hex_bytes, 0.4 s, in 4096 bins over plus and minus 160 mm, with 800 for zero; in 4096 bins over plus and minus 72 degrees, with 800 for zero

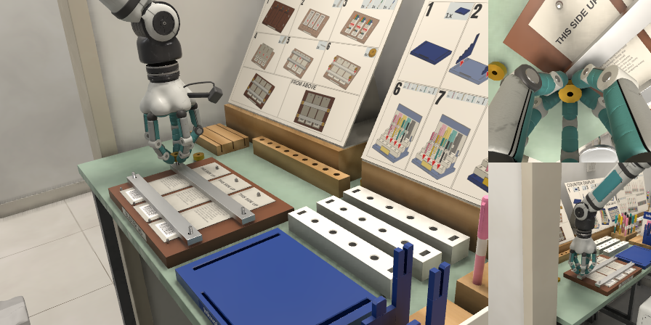R -164 335 867, 0 100 -1, -94 0 -33, 19, tips 0 -17 146, 17 -5 146, 11 14 146, -10 14 146, -17 -5 146. Base. Camera 392, -3 39 92, 100 9 0

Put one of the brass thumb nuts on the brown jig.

7F47F8812800800800F9B8008008008008008007F18047FB800800800800800800800800800
